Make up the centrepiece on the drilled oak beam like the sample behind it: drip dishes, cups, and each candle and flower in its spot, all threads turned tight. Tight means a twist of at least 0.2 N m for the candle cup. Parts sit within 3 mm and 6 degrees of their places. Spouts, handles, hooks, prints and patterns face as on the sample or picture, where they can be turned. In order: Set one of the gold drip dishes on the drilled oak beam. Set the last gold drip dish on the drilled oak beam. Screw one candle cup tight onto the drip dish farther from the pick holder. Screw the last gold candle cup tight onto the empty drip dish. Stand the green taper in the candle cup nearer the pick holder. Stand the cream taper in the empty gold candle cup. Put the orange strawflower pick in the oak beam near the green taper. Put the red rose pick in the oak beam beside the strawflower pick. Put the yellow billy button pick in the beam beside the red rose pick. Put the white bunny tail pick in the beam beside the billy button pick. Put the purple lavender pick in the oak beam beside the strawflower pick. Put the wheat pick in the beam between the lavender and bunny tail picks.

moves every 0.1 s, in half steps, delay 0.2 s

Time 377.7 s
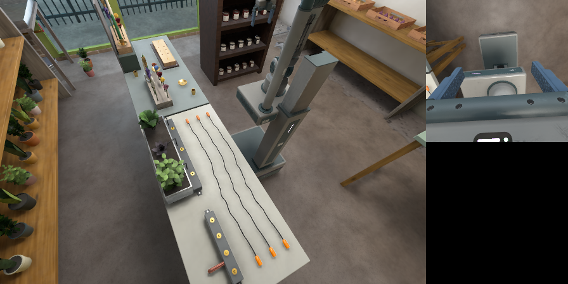C556 R573626567500600500591500541110e601561487

B568500499
B565500499
B562500499
B558500500
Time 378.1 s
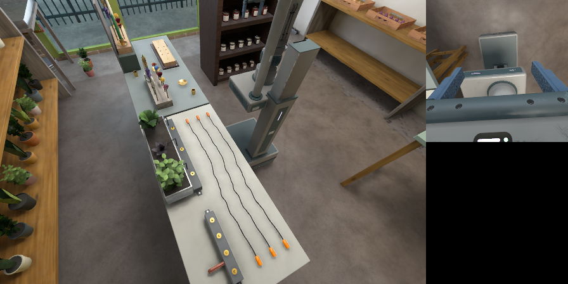C556 R562626593500600500591500541110e590561513

B555500500
B552500500
B548500499
B544500500
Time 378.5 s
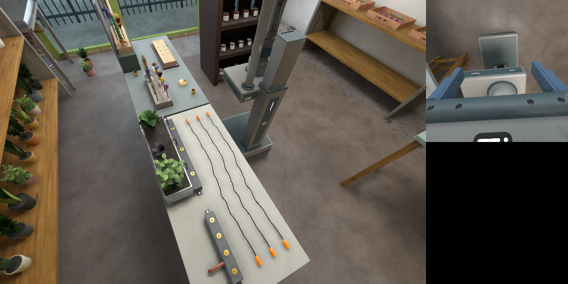C556 R552626614500600500591500541110e580561534

B540500500
B537500500
B533500499
B528500499
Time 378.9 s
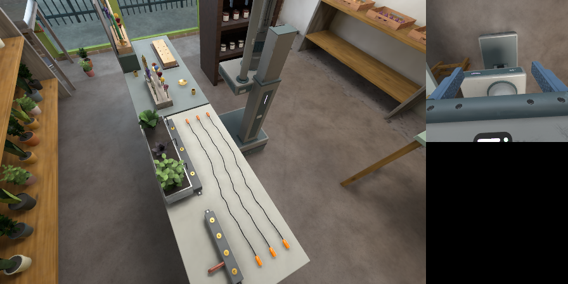C556 R545626631500600500591500540110e573561549

B523500500
B518500500
B514500500
B510500500
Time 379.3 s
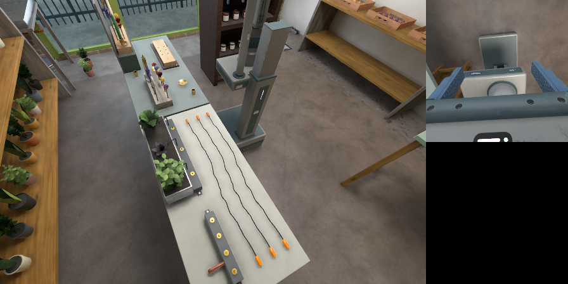C556 R540626642500600500592500540110e569561559

hold
B502500502
B502500507
B503500514
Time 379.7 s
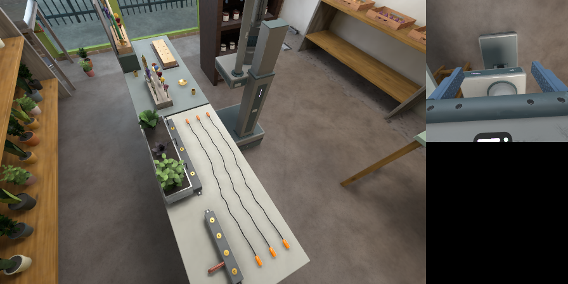C556 R539626644500600500592500540110e568561561

B505500522
B507500529
B509500536
B510500542
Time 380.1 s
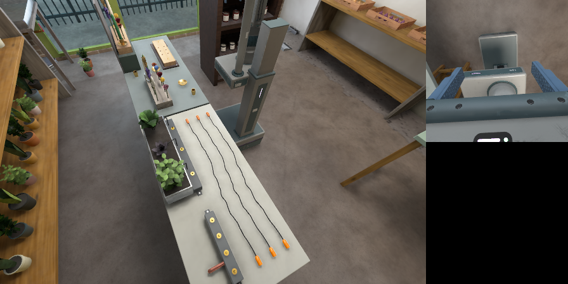C556 R534626644500600500589500545110e567561562

R498500499 B512500547
B514500553
B515500559
B516501565
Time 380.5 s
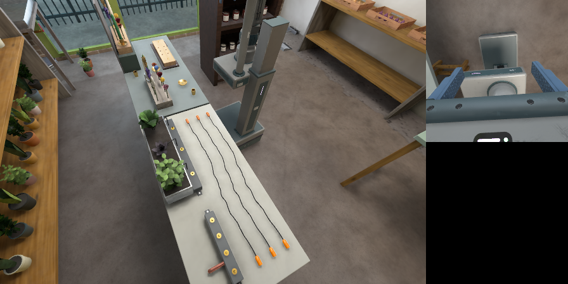C556 R522626642500600500583500556110e565561566

B517501570
B518501574
B519501577
B520501582
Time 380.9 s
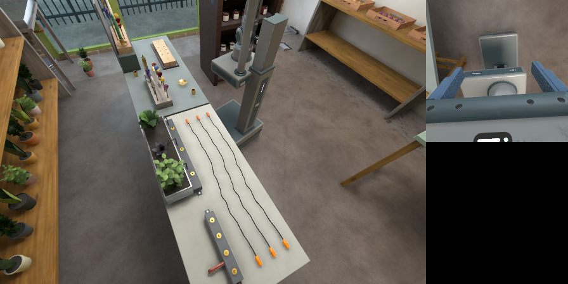C556 R507626637500600500572500569110e562561570

B521502585
B522502588
B523502589
B523502590
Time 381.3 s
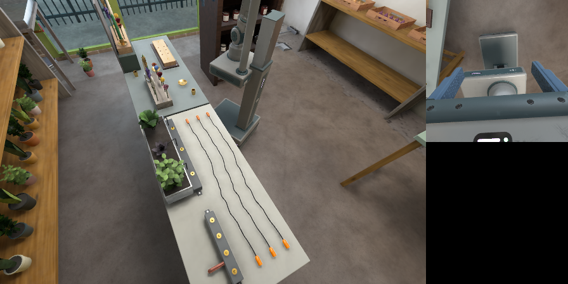C556 R485626625500600500552500585110e556561574

B523502592
B523502592
B523502591
B522502590
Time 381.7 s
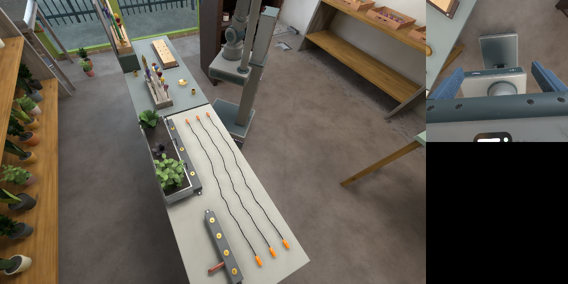C556 R469626610500600500532500595110e549561577

B522502589
R501500498 B522502587
B521502584
B520502581
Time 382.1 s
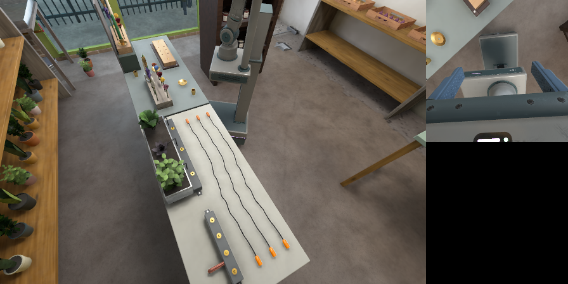C556 R455626587500600500503500600110e542561577

B519502577
B519502573
B518502568
B516502563
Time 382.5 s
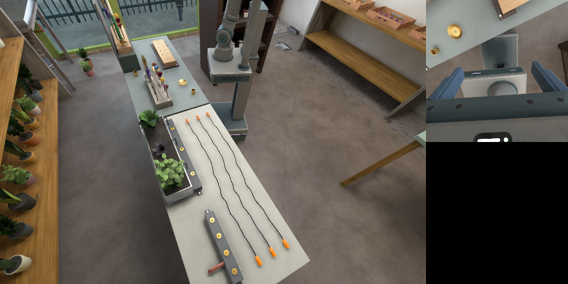C556 R449626569500600500483500599110e536561577

B515502558
B513501553
R499500502 B512501547
B510501540
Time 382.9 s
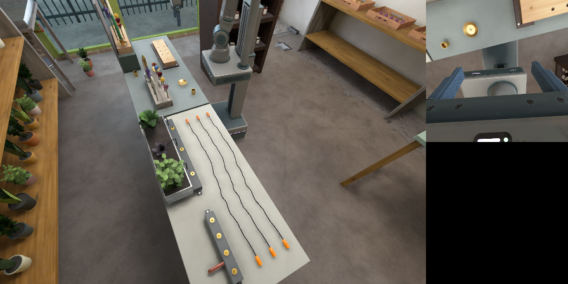C556 R447626552500600500466500594110e531561575

B509501535
B507501528
B505501522
B503501515
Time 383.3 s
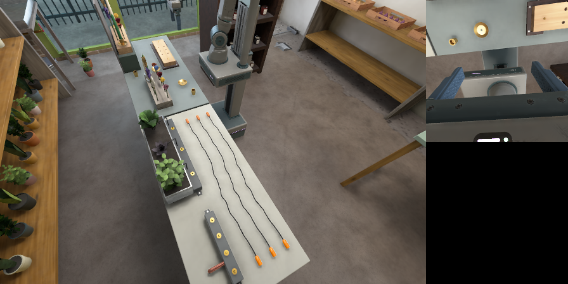C556 R447626541500600500455500589110e528561574

R499500502 B502501508
hold
hold
hold
